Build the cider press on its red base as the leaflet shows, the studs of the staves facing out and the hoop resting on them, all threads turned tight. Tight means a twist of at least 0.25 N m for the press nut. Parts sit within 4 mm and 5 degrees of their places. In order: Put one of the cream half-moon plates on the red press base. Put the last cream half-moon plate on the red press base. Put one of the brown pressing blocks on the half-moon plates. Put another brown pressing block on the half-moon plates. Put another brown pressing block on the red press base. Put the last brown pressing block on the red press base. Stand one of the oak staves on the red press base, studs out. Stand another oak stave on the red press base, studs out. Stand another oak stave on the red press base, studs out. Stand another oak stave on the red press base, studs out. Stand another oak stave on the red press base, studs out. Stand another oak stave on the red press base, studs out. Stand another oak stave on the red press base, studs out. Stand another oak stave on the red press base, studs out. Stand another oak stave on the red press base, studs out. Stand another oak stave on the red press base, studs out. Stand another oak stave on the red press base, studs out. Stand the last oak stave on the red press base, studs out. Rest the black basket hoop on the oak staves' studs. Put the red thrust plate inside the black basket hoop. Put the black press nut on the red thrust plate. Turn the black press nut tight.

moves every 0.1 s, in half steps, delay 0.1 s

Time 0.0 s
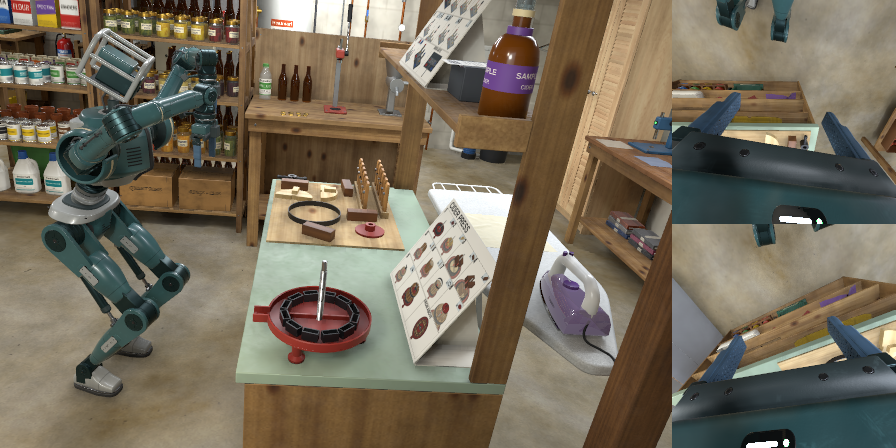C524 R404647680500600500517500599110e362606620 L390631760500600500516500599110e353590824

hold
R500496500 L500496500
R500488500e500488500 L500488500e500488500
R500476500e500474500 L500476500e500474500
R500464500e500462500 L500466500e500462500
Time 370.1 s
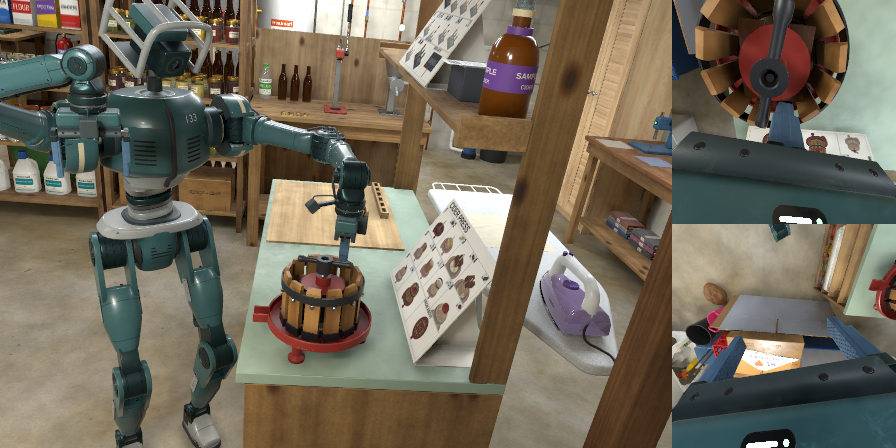C524 R387602510500600500594500535110e317571512 L518652529500600501510499599000e503603603

L476500439
L460502447
L446500465
L436500482
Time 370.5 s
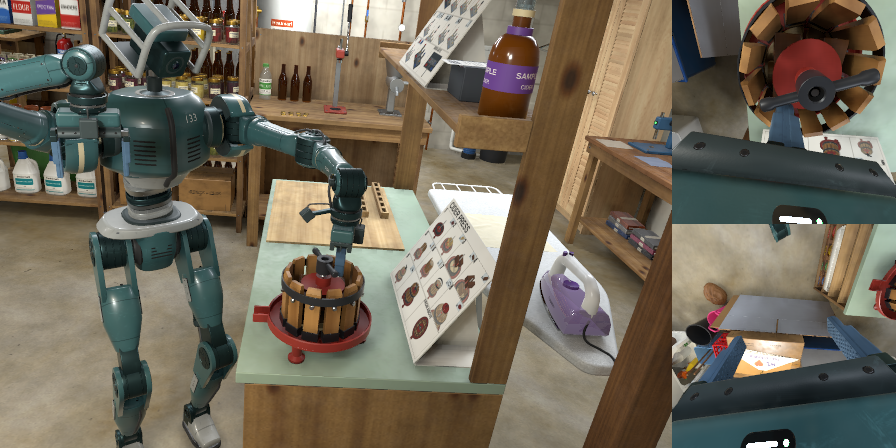C524 R387602510500600500594500535110e317571512 L514652517500600500511500599000e493603589

L434500505
L438500526
L451500546
L467502558
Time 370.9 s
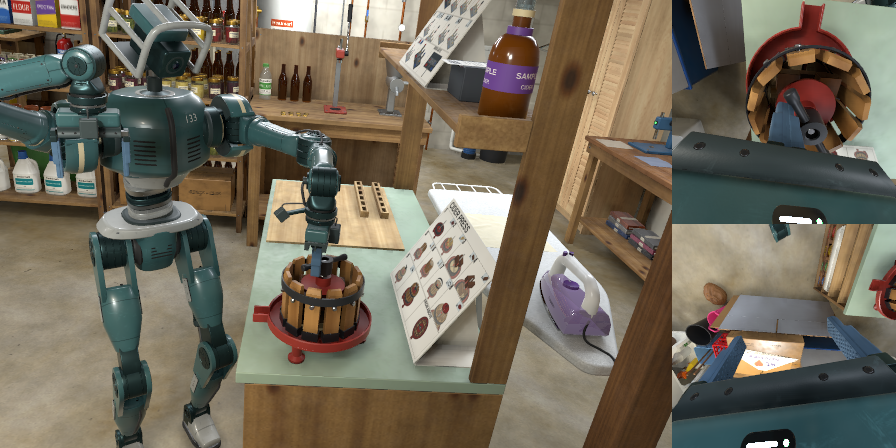C524 R387602510500600500594500535110e317571512 L501652517501600500511500599000e496603593

L488502566
L505500566
L528500559
L547500548
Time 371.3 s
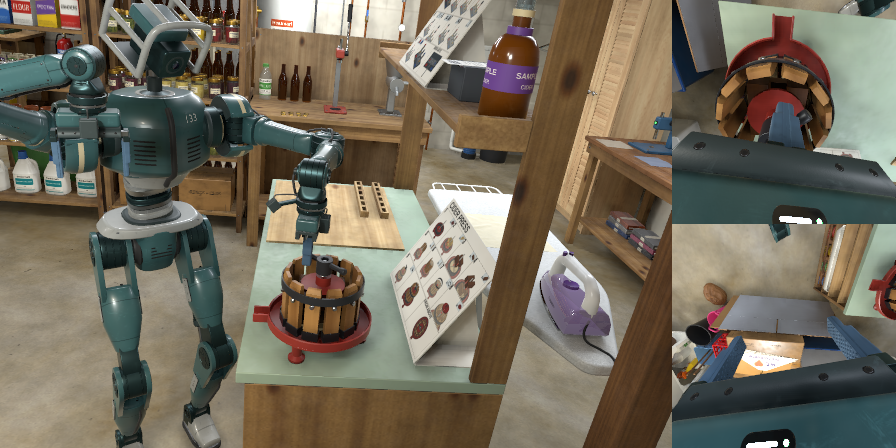C524 R387602510500600500594500535110e317571512 L497652530501600499511501599000e505605605

L558502529
L566502512
L566500489
L560500470
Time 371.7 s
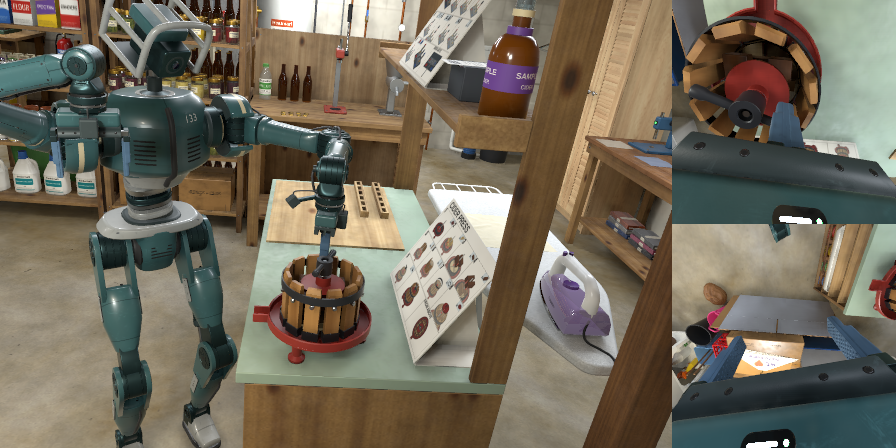C524 R387602510500600500594500535110e317571512 L509652537500600500511500599000e508605612

L544500451
L529500439
L508500436
L487502435
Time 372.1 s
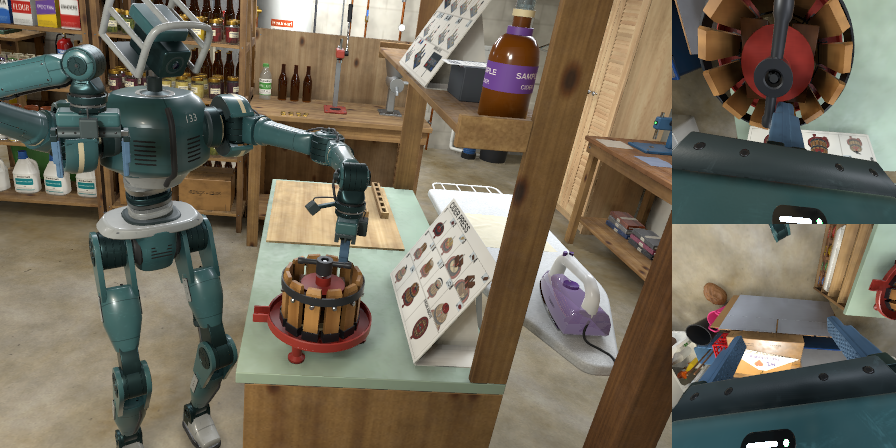C524 R387602510500600500594500535110e317571512 L518652528500600500510500599000e503604601

L466502442
L449502454
L441500476
L435500493
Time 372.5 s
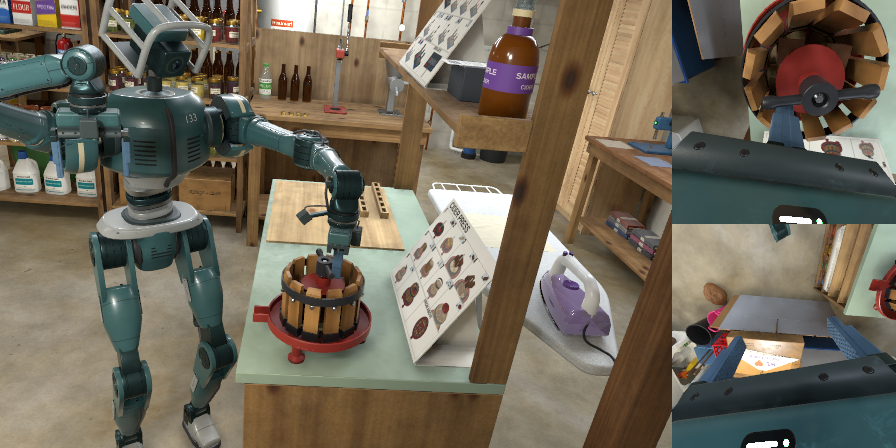C524 R387602510500600500594500535110e317571512 L512652516500600500511500599000e493603589

L438500516
L442502537
L458502549
L475500554
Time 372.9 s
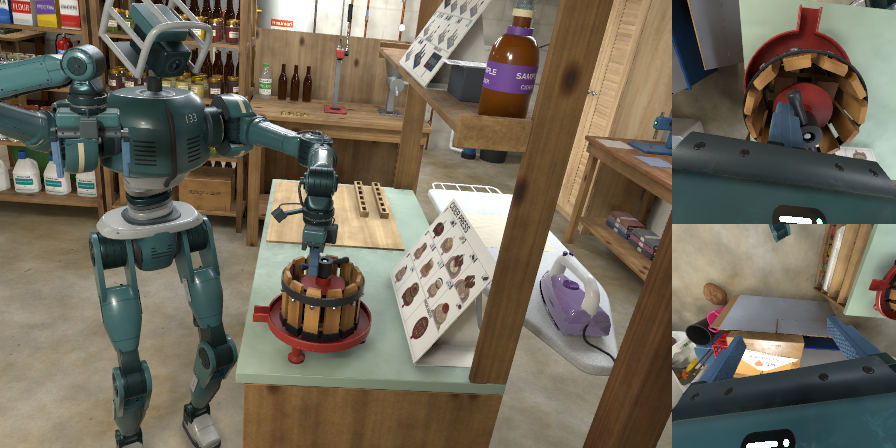C524 R387602510500600500594500535110e317571512 L500653518501600500511500599000e498604594

L489500544
L498500533
L501500518
L501500508
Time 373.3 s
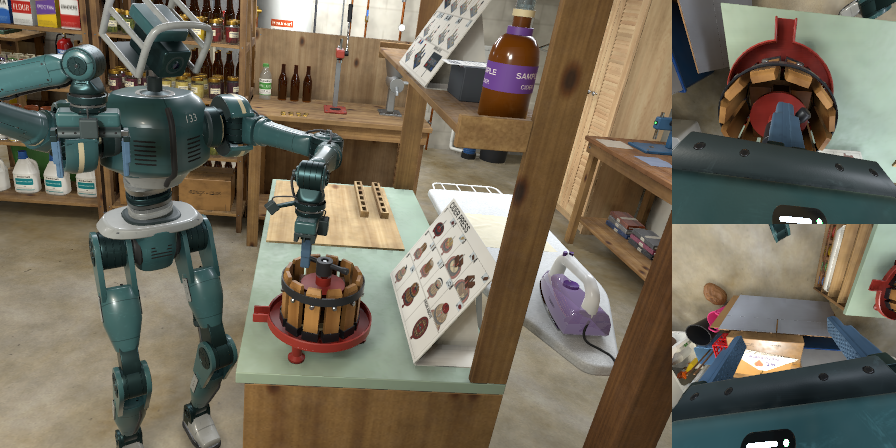C524 R387602510500600500594500535110e317571512 L496653527501600499511501599000e504605603

hold
hold
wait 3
L503500500
hold
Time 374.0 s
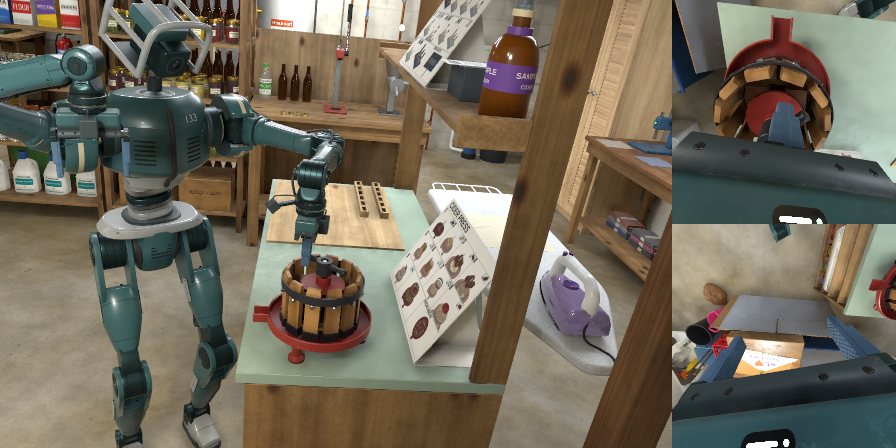C524 R387602510500600500594500535110e317571512 L496653529501600500511500599000e504605604

hold
hold
L506500512
L512500524
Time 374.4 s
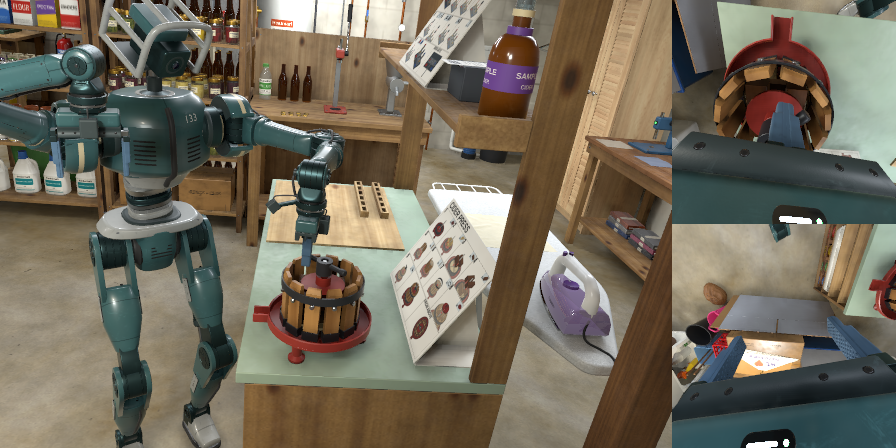C524 R387602510500600500594500535110e317571512 L497653528501600500511500599000e504605604

L522500534
L534500535
L550502530
L561502519
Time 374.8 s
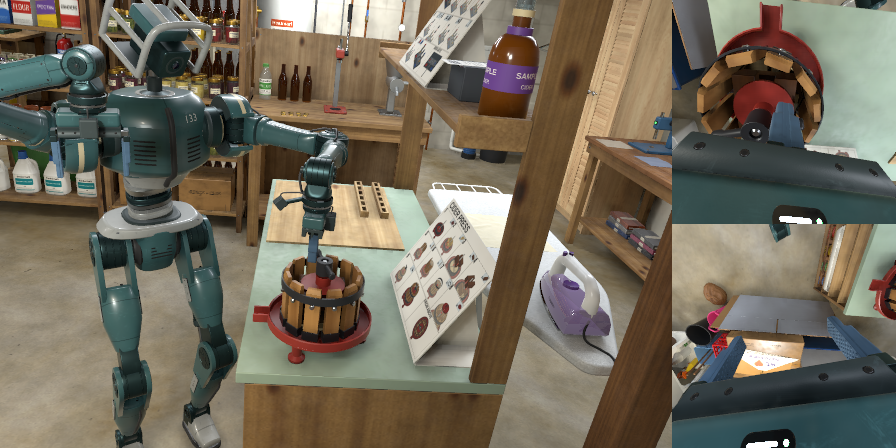C524 R387602510500600500594500535110e317571512 L501653534501600499511501599000e507605610

L566502499
L564500478
L551500458
L536502445
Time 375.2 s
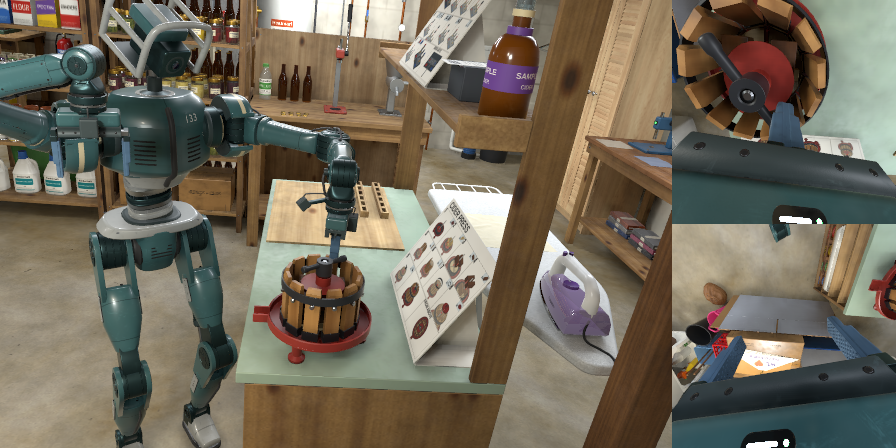C524 R387602510500600500594500535110e317571512 L514653535500600500510500599000e507605610

L515502436
L496500432
L475500436
L458500449
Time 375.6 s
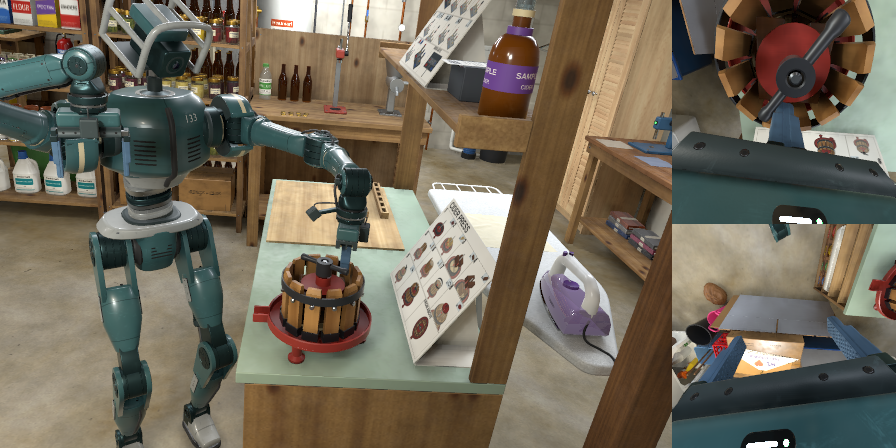C524 R388602510500600500594501535110e317571512 L518653522500600500511500599000e498604595

L444500468
L436500485
L435502506
L438502526
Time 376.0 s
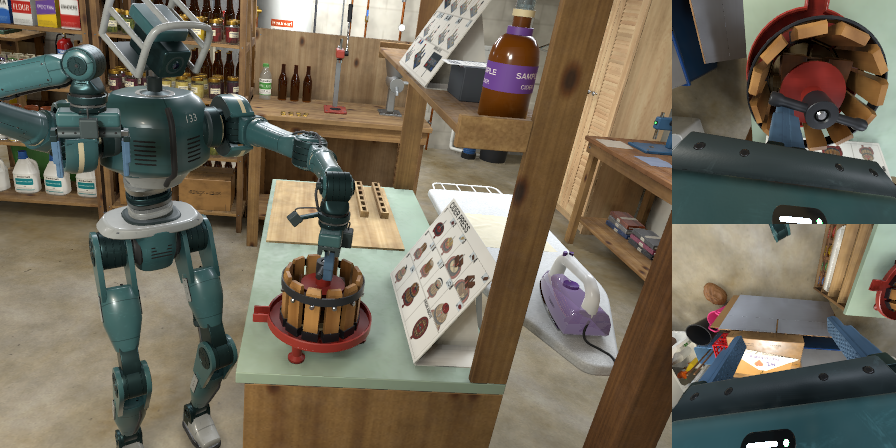C524 R387602510500600500594500535110e317571512 L507653515501600500511500599000e493604589

L452500547
L467500560
L489500564
L508500566
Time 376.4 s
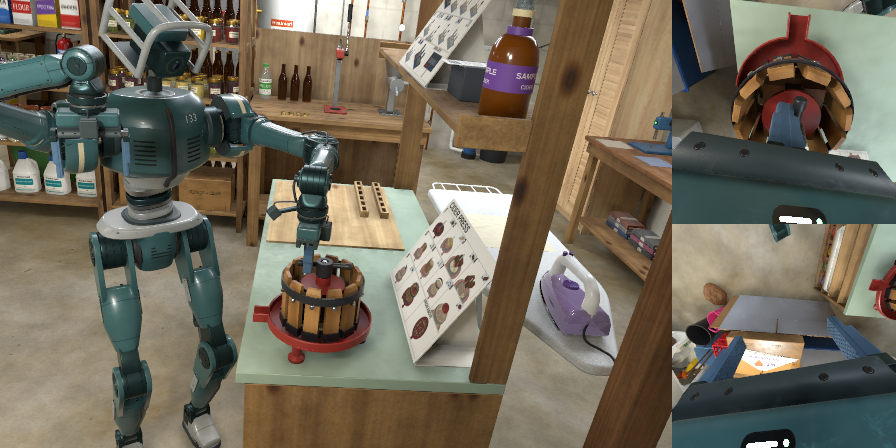C524 R387602510500600500594500535110e317571512 L497653523501600499510501599000e501605599

L531500558
L547502548
L560502527
L566502509
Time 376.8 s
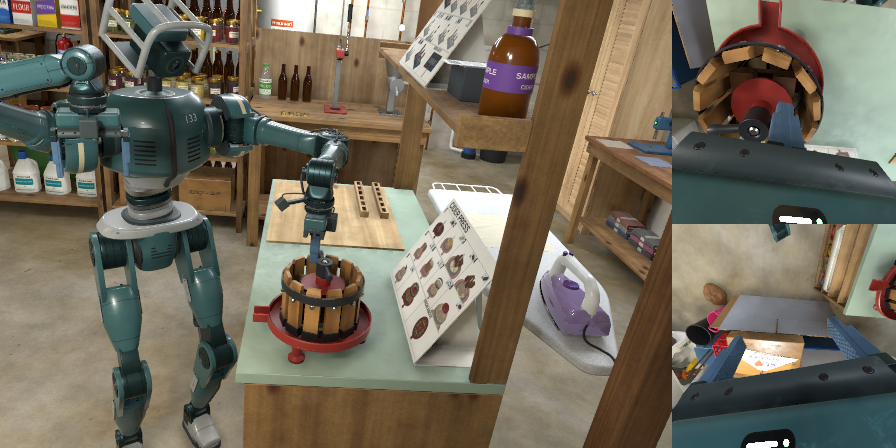C524 R387602510500600500594500535110e317571512 L502654535501600499511501599000e508606611

L565500487
L558500469
L544502451
L529502439
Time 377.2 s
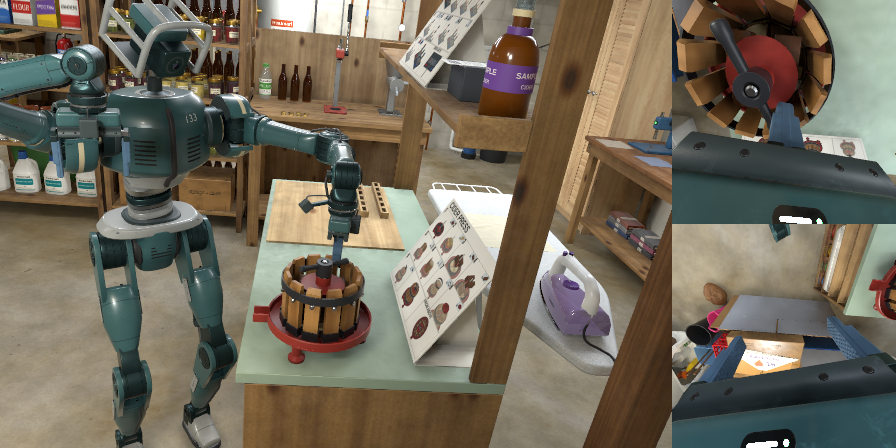C524 R387602510500600500594500535110e317571512 L515654534500600500510500599000e507606609

L505502434
L484500435
L471500446
L463500460
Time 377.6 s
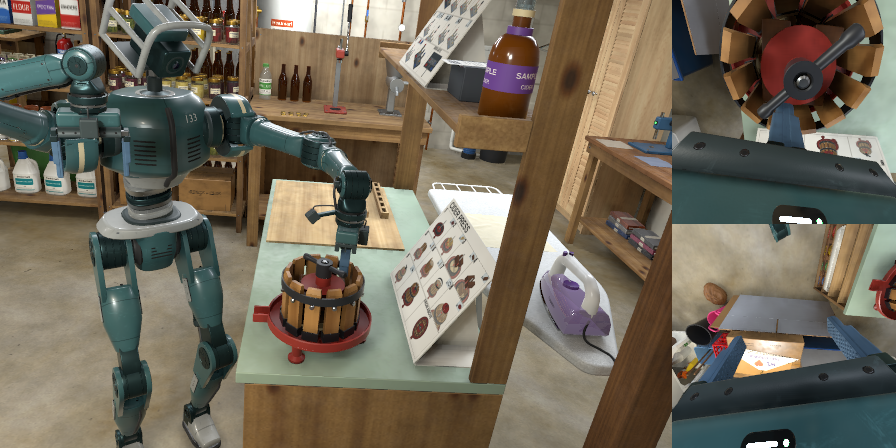C524 R387602510500600500594501535110e317571512 L517654521500600500511500599000e497604593

L466500475
L472500487
L486500495
L494500498
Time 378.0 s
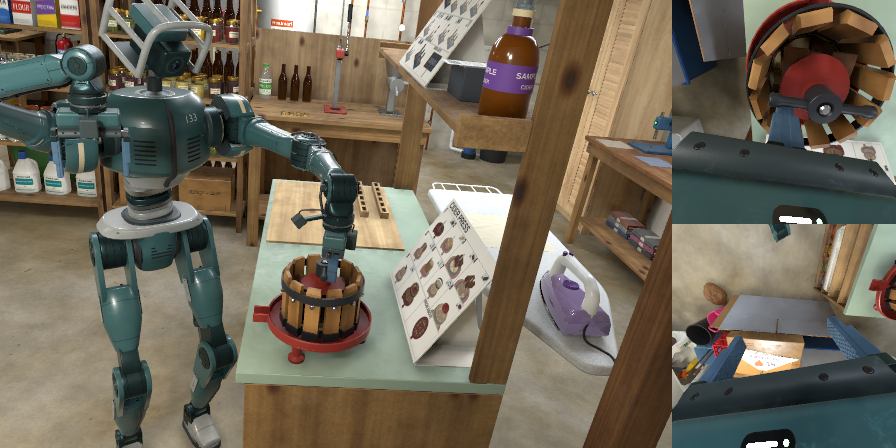C524 R387602510500600500594500535110e317571512 L511654515501600500510500599000e492604588

hold
hold
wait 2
L496500499
L490500500
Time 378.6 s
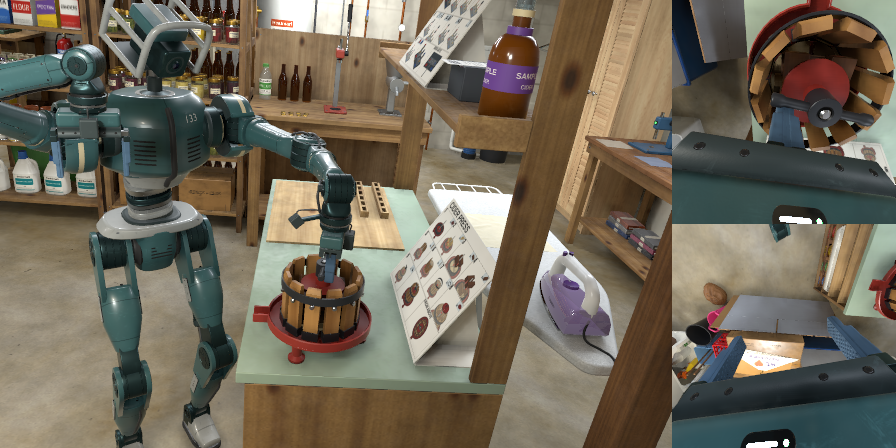C524 R387602510500600500594500535110e317571512 L510654514500600500511500599000e492604588

L488500499
L488500499
L487500500
L487500500
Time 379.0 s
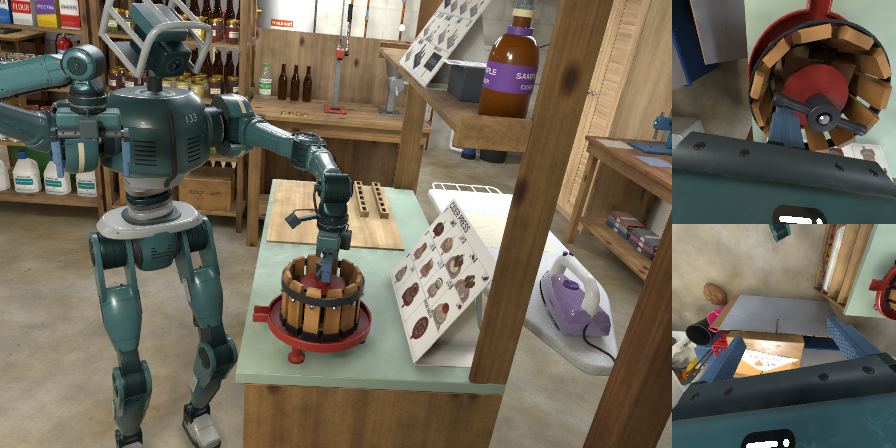C524 R387602510500600500594500535110e317571512 L508654514501600500511500599000e492604588

L489500502
L489500502
L488500503
L488500503
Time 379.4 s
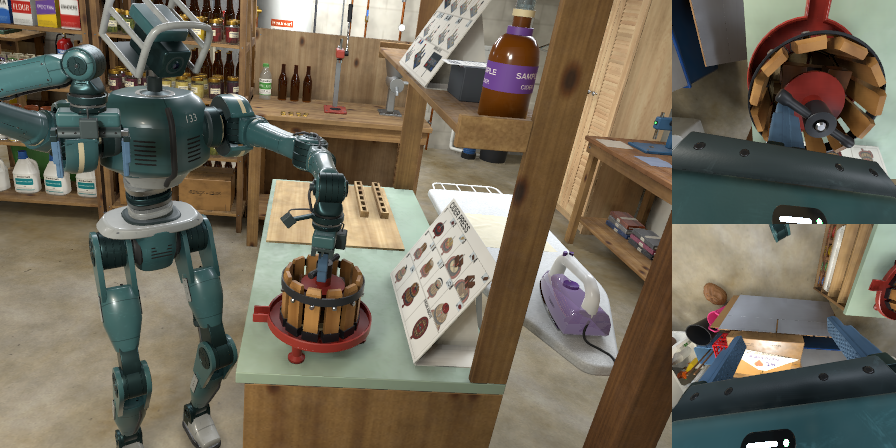C524 R387602510500600500594500535110e317571512 L506654515501600500510500599000e493604589

L488500503
L489500504
L489500504
L489500504
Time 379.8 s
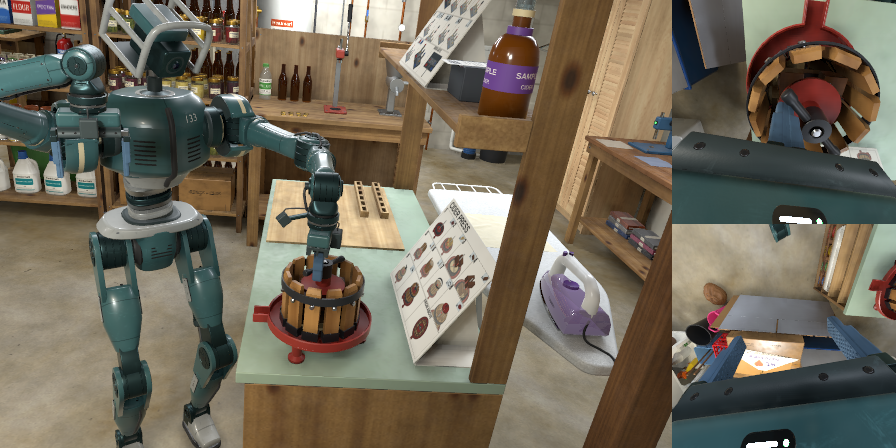C524 R387602510500600500594500535110e317571512 L503654515501600500511500599000e494605590

L488500506
L490500507
L491500508
L492500507
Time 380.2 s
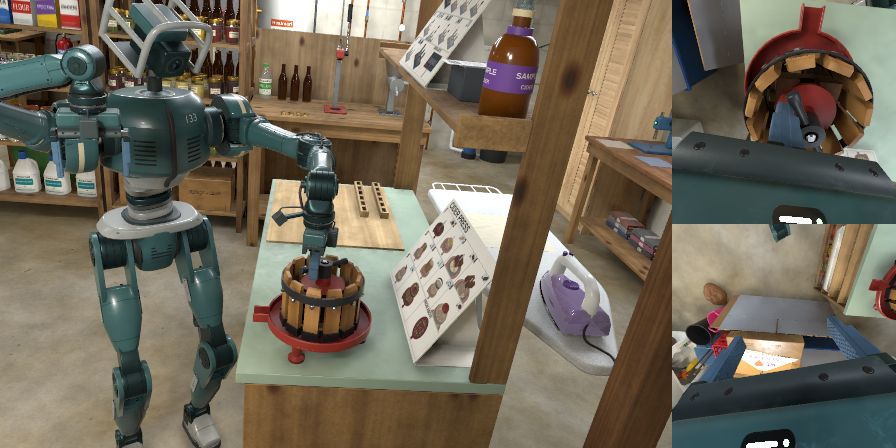C524 R387602510500600500594500535110e317571512 L501654516501600500511500599000e496605592

L491500508
L491500508
L491500508
L493500510
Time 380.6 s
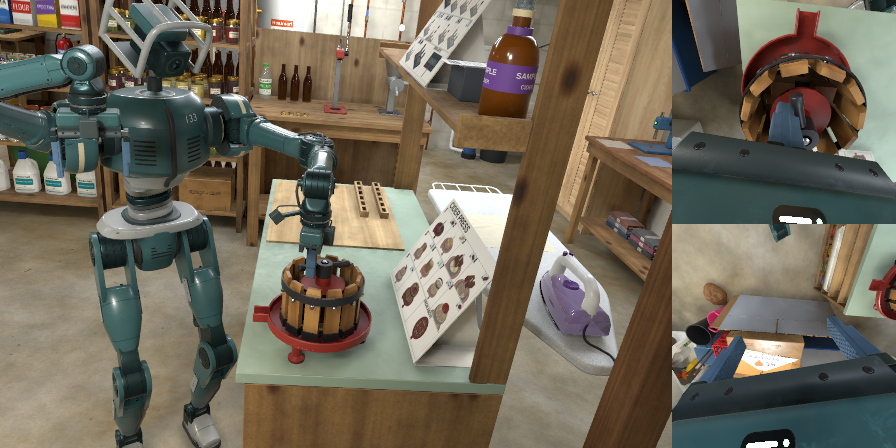C524 R387602510500600500594500535110e317571512 L499654518501600500511500599000e497605594

L493500510
L493500510
L494500511
L494500511
